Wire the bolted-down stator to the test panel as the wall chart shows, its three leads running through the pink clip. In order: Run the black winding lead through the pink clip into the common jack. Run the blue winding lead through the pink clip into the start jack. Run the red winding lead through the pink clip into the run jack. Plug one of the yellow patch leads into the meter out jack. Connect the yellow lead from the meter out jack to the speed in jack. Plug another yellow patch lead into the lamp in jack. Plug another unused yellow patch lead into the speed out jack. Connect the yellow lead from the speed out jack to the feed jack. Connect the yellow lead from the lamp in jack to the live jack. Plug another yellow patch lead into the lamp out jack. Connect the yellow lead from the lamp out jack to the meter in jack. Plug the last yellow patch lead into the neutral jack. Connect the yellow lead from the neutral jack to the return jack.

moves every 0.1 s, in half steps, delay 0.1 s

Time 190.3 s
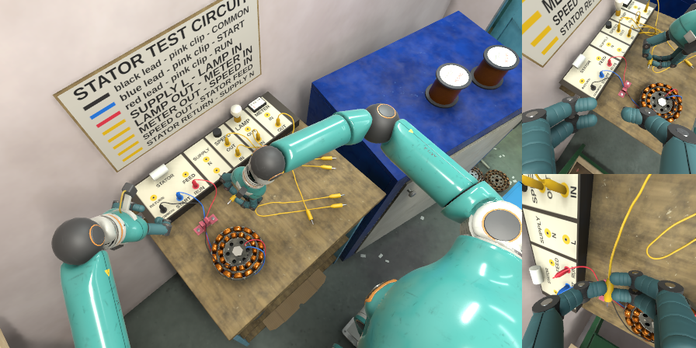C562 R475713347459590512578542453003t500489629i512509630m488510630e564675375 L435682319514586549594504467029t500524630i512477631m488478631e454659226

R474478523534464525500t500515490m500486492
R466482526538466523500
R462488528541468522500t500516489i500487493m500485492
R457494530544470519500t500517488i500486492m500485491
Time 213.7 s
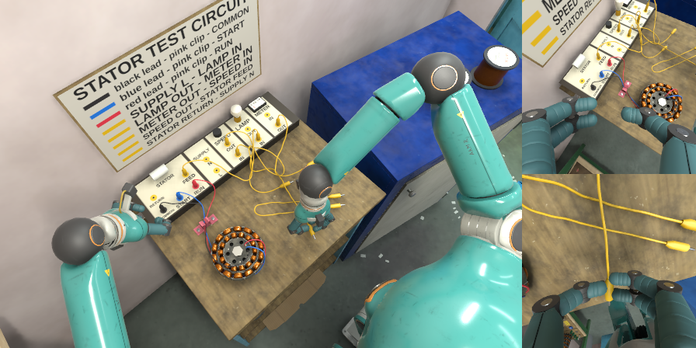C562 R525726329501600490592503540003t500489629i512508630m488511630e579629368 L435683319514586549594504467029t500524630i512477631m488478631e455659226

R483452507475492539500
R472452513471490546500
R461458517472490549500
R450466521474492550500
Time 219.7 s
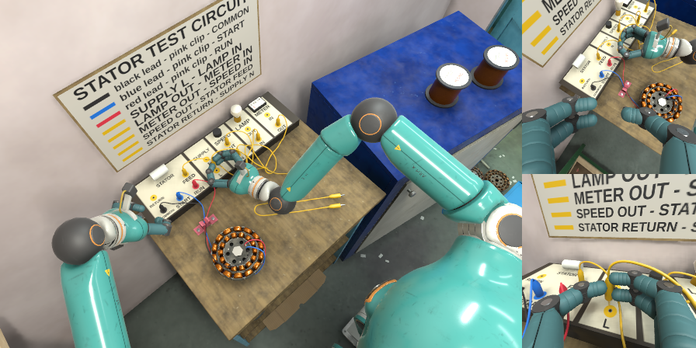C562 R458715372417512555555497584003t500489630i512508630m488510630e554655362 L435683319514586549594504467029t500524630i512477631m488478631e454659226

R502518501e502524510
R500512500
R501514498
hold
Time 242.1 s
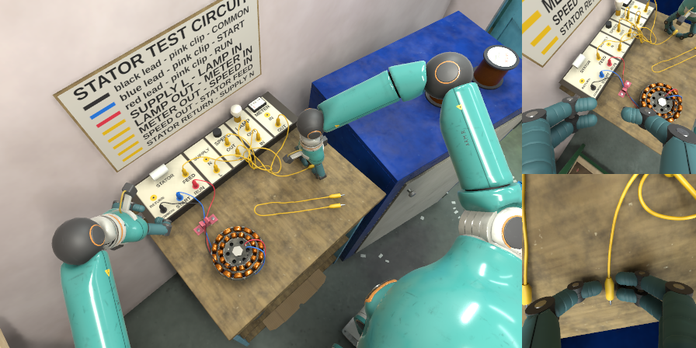C562 R530735379509599504453501588017t500482630i512516630m488516631e590641380 L435683319514586549594504467029t500524630i512477631m488478631e454659226

Rm500495500
Rt500504500i500495500m500495500
Rt500499500i500495500m500499500
Rt500499499i500499500m500499499
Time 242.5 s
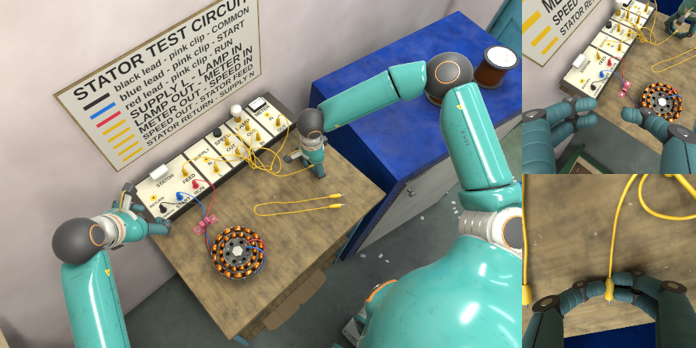C562 R530735379509599504453501588006t500488630i512511631m488512631e590641380 L435683319514586549594504467029t500524630i512477631m488478631e454659226

Rt500506495i500495497m500494496
Rt500515490i500491494m500488493
R500498500t500519487i500486491m500485491
R500494500t500518487i500485491m500484491
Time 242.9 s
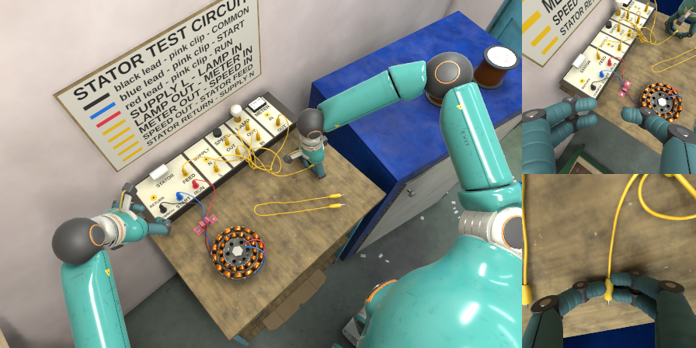C562 R530735379509599504453501588004t500489629i512509630m488510630e590641380 L435683319514586549594504467029t500524630i512477631m488478631e454659226

R500488500t500518487
R500476500
R500466500m500483491
R500466500t500519486
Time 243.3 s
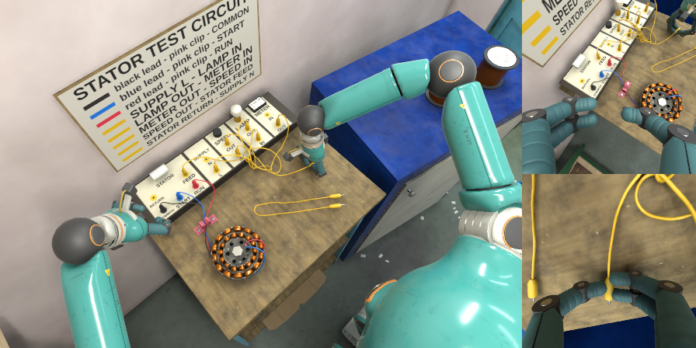C562 R530731379509599504453501588003t500489629i512509630m488510630e591640380 L435683319514586549594504467029t500524630i512477631m488478631e454659226

R500474500
R500486500
hold
hold
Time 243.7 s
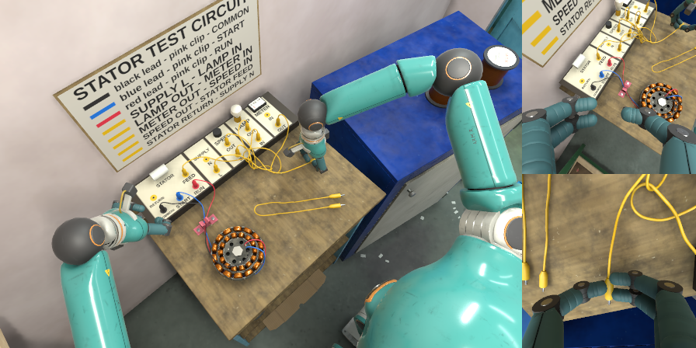C562 R530726379509599504453501588003t500489629i512509630m488510631e593638379 L435683319514586549594504467029t500524630i512477631m488478631e454659226

hold
R501488503498500508500
R502474505496502518500
R501456512492502531500
R499444517486500542500
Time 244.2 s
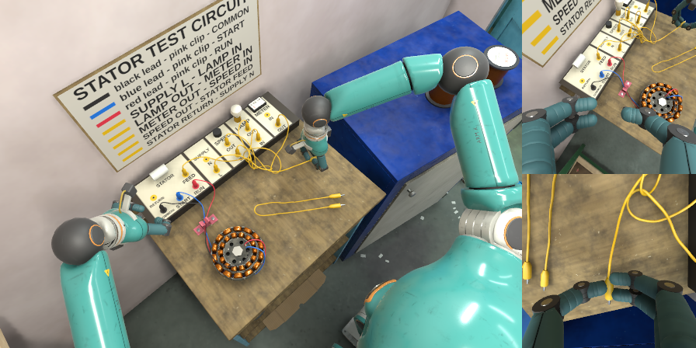C562 R530722380500600502454498589003t500489629i512509630m488510631e602638381 L435683319514586549594504467029t500524630i512477631m488478631e454659226

R496444522486498549500i500485490m500482490e606512511
R491450529487496551500
R484460534489494555500
R479472539492494554500
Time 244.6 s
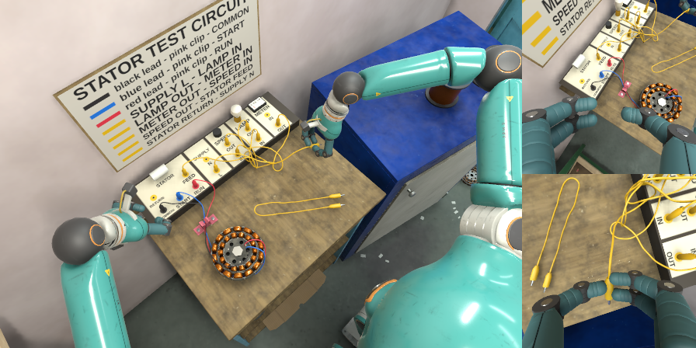C562 R528712384469595493454492588003t500489629i512509630m488510631e619640382 L435682319514586549594504467029t500524630i512477631m488478631e455659226

R475480543496494554500
R468486549502494556500
R462494551509498555500
R459498553516502554500
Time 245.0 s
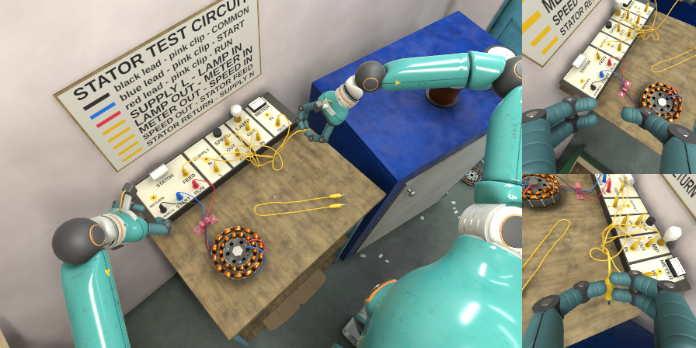C562 R521706393434574488456475586003t500489630i512509630m488510631e631649384 L435683319514586549594504467029t500524630i512477631m488478631e454659226

R455502556521510550500
R453504557522518546500
R449506555520526543500
R447508555513534537500
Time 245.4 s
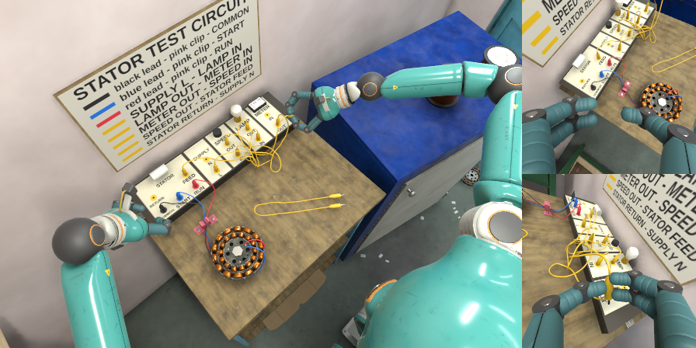C562 R511705406411546501475450583003t500489630i512509630m488510631e632658386 L435682319514586549594504467029t500524630i512477631m488478631e455659226

R451506547501540534500e441502512 Le498500499
R455504538490542531500e428484508
R462502528480542528500e431486505
R471510524473542525500e440502505
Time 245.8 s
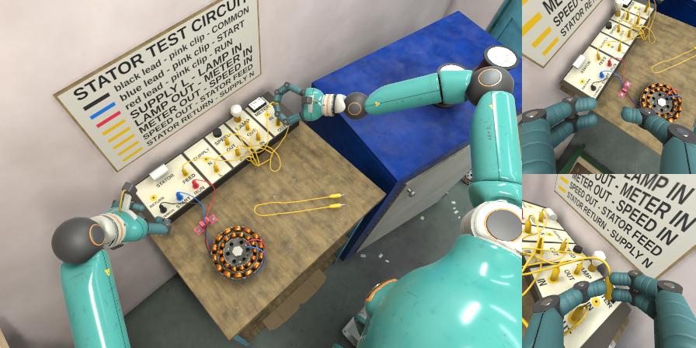C562 R501705417406522528512446584003t500489630i512509630m488510631e622660389 L435682319514586550594504467029t500524630i512477631m488478631e455658226

R477504516468538525500
R482506509465536523500
R485506504465532523500
R488510501467528522500
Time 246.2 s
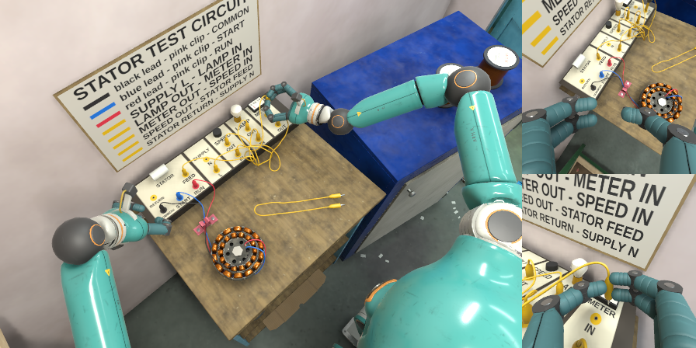C562 R496707422414515550545472585003t500489630i512509630m488510631e611662389 L435682319514586549594504467029t500524630i512477631m488478631e454659226

R493518501474522517500
R497524501483516512500
R500524500
R500518500497502501500
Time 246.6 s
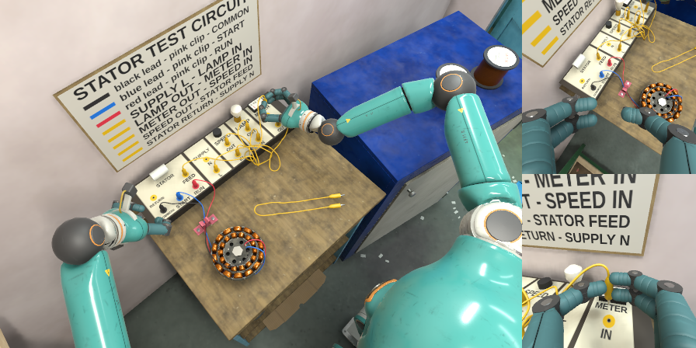C562 R494710422422515561561495579003t500489630i512509630m488510631e605665390 L435682319514586549594504467029t500524630i512477631m488478631e454659226

R500510500
R498504499500500500500
hold
hold
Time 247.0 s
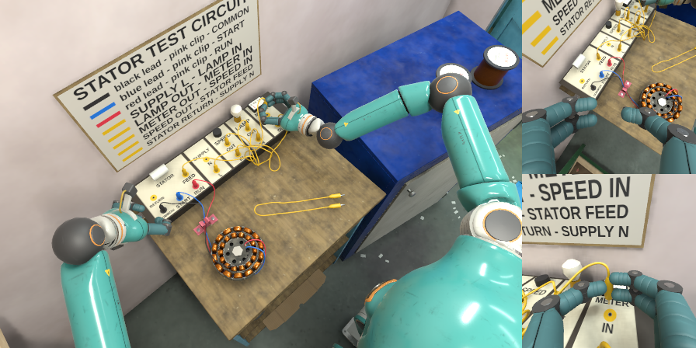C562 R494713422422515561562497579003t500489630i512509630m488510631e604667390 L435683319514586549594504467029t500524630i512477631m488478631e454659226

R503506499
R505512498
R505516498501500498500
R503518499
